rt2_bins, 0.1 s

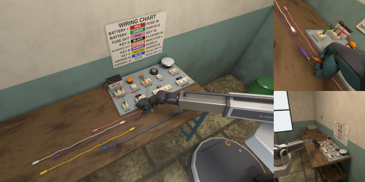R 563 593 -4, -6 12 -99, 84 55 1, 3, tips 17 31 104, 19 62 103, 7 36 87, -8 31 78, -18 33 70. Base. Camera 80 807 841, 61 -23 -76, -39 -92 -3

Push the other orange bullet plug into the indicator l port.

0 129 128 127 128 128 128 255 128 128 128 128 128 128 128 128 128 128 128 128 128 128 128 128 128 128
